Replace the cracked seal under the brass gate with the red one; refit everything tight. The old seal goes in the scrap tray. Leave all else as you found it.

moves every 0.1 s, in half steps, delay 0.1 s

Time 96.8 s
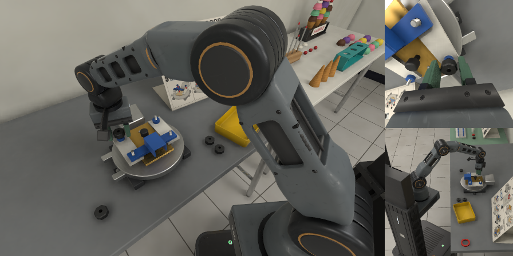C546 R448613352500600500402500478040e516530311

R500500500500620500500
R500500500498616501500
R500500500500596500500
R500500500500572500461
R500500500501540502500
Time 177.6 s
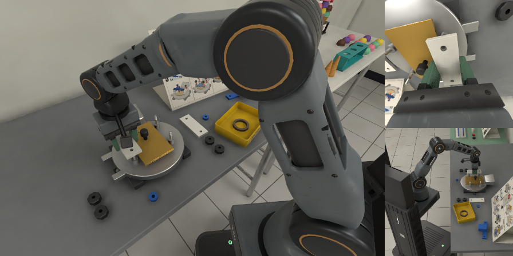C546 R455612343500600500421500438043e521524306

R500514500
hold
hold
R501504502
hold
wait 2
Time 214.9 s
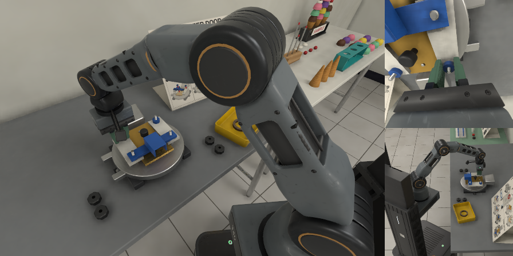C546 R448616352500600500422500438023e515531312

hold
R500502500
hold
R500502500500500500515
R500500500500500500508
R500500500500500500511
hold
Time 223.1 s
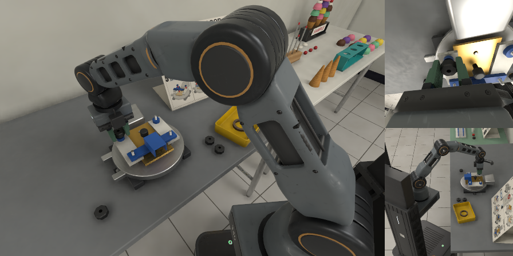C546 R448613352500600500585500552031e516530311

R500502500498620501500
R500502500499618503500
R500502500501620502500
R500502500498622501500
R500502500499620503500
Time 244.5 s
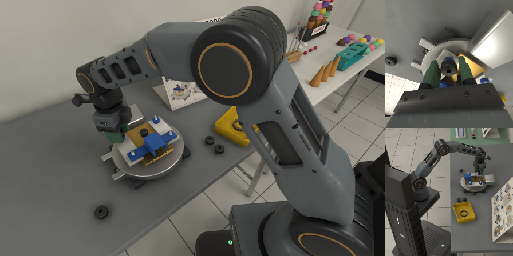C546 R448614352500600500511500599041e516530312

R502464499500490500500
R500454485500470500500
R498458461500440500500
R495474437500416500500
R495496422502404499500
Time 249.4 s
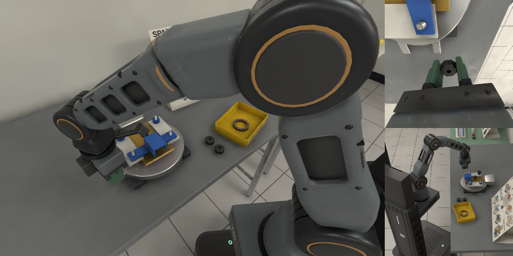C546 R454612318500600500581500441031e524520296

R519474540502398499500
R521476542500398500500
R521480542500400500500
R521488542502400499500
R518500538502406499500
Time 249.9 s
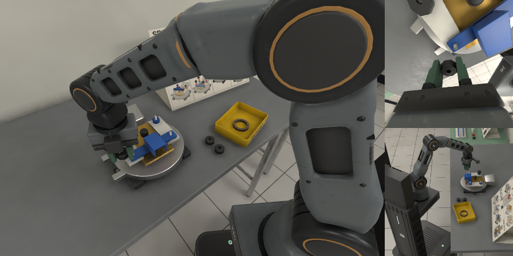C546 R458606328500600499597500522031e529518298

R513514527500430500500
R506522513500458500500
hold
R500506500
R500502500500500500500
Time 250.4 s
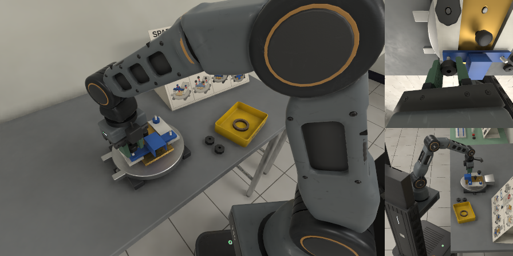C546 R462608335500600500565500576031e529519301

hold
hold
R499506498
R499514498500498500500
hold
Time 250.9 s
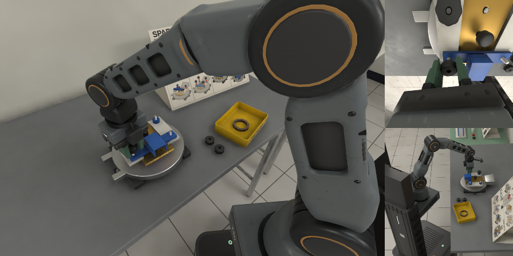C546 R462610335500600500565500576031e528519301

R500504500500500500500
hold
hold
R500510500
R500518500
R500514500
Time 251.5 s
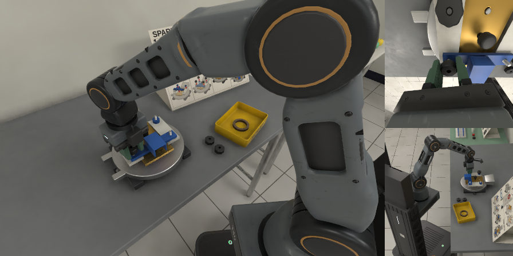C546 R462611335500600500565500576031e528519301

hold
hold
R499504498498550501500
R499504498498600501500
R499504498498618501500
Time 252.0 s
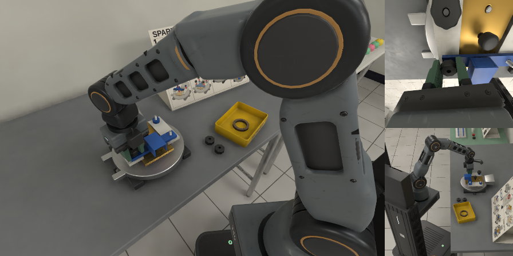C546 R462613335500600500568500573031e527520302

R499504498498620501500
R499504498498622501500
R499504498499622503500
R500504500499620503500
R500504500498622501500
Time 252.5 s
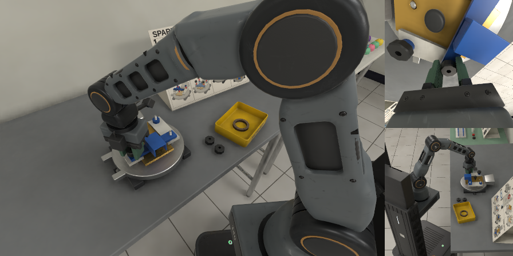C546 R462613335501600500593499462031e527520302

R500504500498622501500
R500504500500620500500
R500504500500622500500
R500504500498620501500
R500504500498622501500
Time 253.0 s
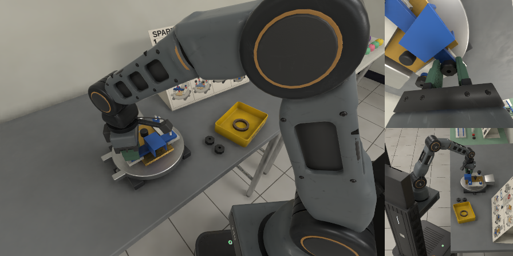C546 R462613335500600500507500400031e527520302

R500504500498622501500
R500504500498622501500
R500504500498622501500
R500504500499622503500
R500504500499622503500
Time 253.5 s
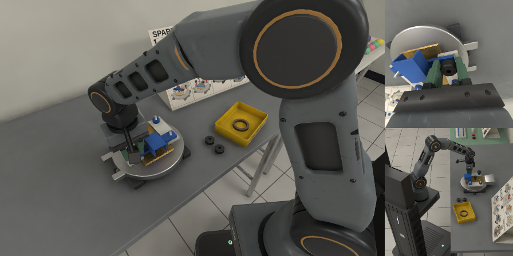C546 R462613335501600500413501451031e527520302

R500504500499620503500
R500504500499620503500
R500504500499620503500
R500504500499616503500
R500504500501574502500
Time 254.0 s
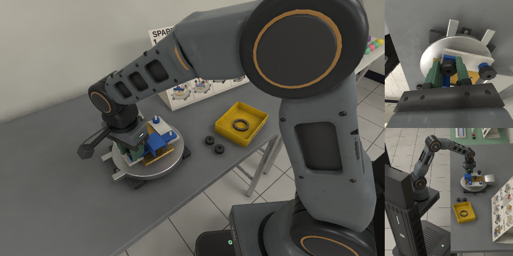C546 R462613335501600500412501547031e527520302

R500504500500526500500
hold
hold
R500504500500500500515
R500504500500500500509
hold
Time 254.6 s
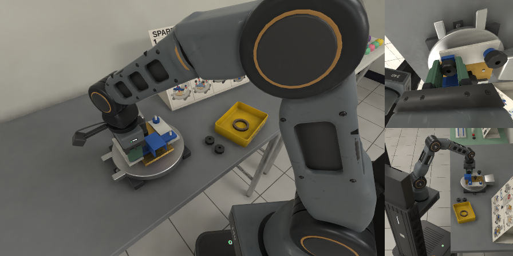C546 R462613335500600500440500580031e527520302

hold
R500500500501492502500
R500498500501452502500
R500498500500406500500
R500500500502384499500
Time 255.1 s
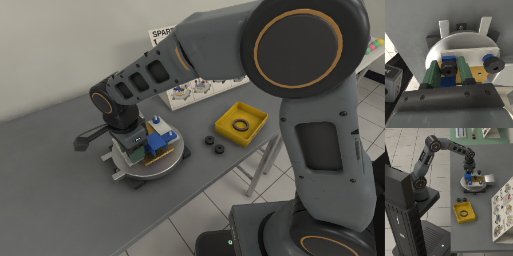C546 R462613335500600500422500563040e527520302

R500500500502382499500
R500498500500382500500
R500498500500380500500
R500500500502382499500
R500500500502382499500
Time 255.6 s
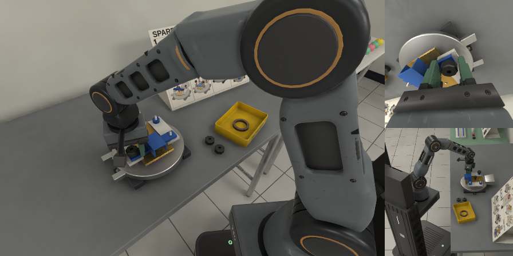C546 R462613335500600500409500458040e527520302

R500500500502382499500
R500500500502382499500
R500500500500382500500
R500500500499380498500
R500500500502380499500
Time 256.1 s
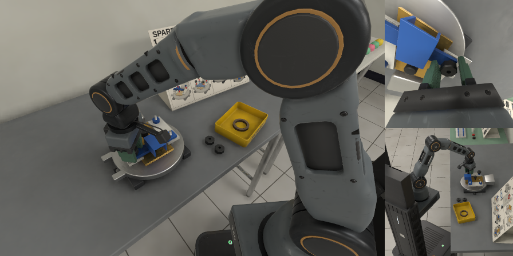C546 R462613335500600499497499400040e527520302

R499500498502380499500
R500498500502380499500
R500498500500382500500
R500500500500382500500
R500500500502382499500
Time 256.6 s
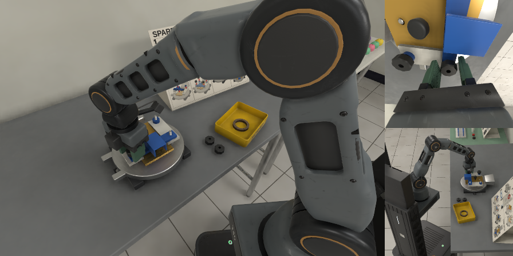C546 R462613335500600500589500454040e527520302

R500500500502380499500
R500498500500384500500
R500500500500404500500
R500500500500428500461
R500500500500460500500
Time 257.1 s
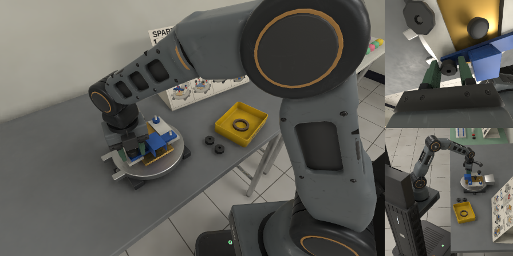C546 R462613335500600500590500544040e527520302

hold
R500500500500498500500
hold
hold
hold
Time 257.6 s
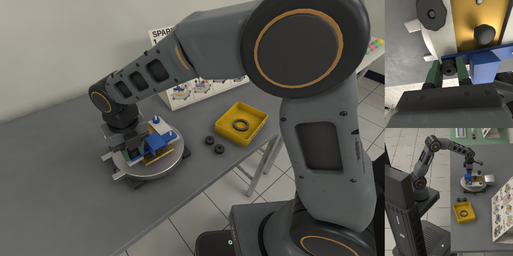C546 R462613335500600500580500560031e527520302

hold
R500500500500510500500
R500500500500550500500
R500500500500594500500
R500500500500614500500
R500500500498618501500
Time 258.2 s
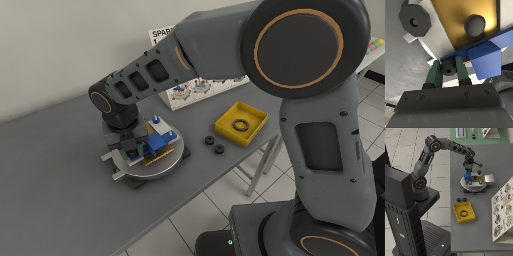C546 R462613335500600500596500527031e527520302

R500500500498622501500
R500500500498622501500
R500500500498620501500
R502500499498622501500
R502500499498620501500
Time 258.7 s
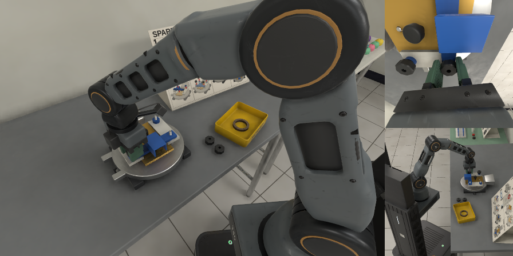C546 R462613335500600500567500425031e527520302

R502500499498620501500
R502500499498620501500
R502500499498620501500
R502500499499620503500
R501500497499620503500
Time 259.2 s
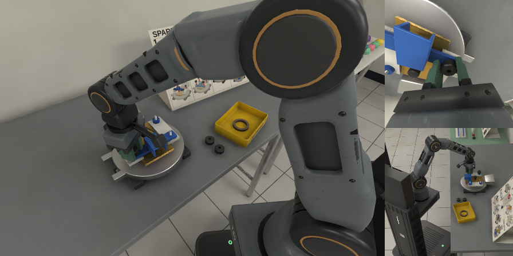C546 R462613335501600500461500408031e527520302

R501500497499620503500
R501500497499618503500
R501500497499620503500
R501500497499620503500
R501500497499620503500
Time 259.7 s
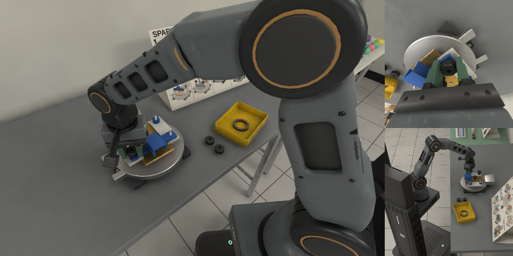C546 R462613335501600500400501495031e527520302

R499500498499620503500
R499500498499620503500
R499500498499612503500
R499500498501570502500
R499500498501526502500
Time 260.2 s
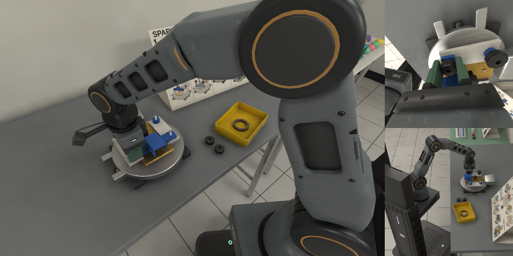C546 R462613335501600500450501586031e527520302

hold
R499500498501500502500
R499500498501500502515
R499500498501500502509
hold
hold
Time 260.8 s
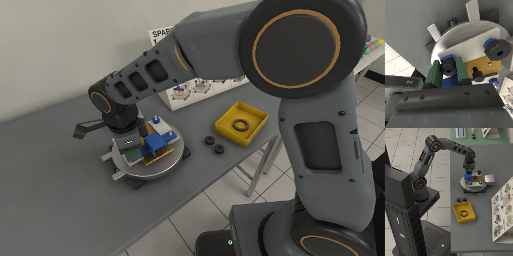C546 R462613335501600500461501592031e527520302

hold
hold
R501500502500490500500
R501500502500450500500
R500500500500406500500
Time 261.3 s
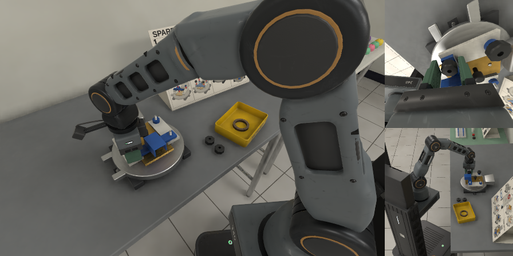C546 R462613335500600500458500591040e527520302

R500500500500386500500
R500500500502382499500
R500500500502380499500
R499500498500380500500
R500500500500380500500
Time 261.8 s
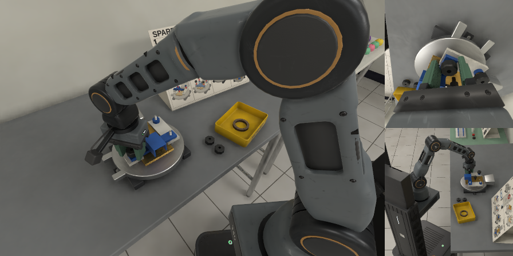C546 R462613335500600500401500513040e527520302

R501500502500382500500
R500500500500380500500
R500500500502380499500
R500500500502382499500
R500498500500382500500
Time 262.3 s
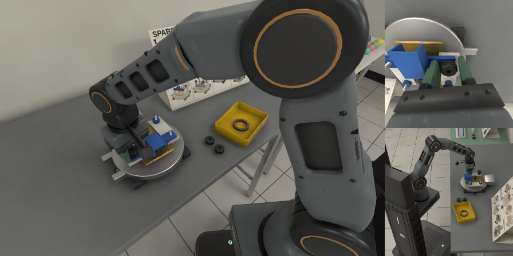C546 R462613335500600500445500417040e527520302

R500500500500380500500
R500500500502380499500
R500500500502380499500
R500500500500380500500
R500500500500380500500
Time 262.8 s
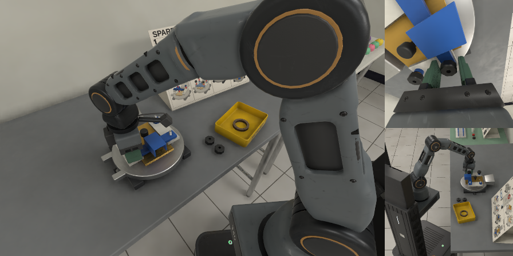C546 R462613335500600500551500414040e527520302

R500500500502380499500
R500500500502380499500
R500500500500384500500
R500500500500404500500
R500500500500428500461
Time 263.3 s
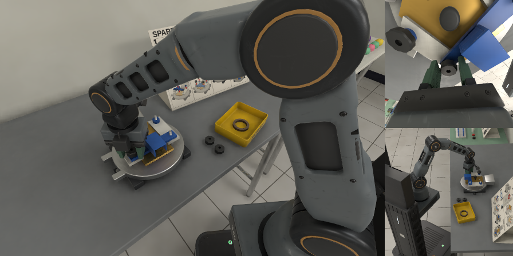C546 R462613335500600500600500507040e527520302

R500500500500460500500
R500500500500486500500
hold
hold
hold
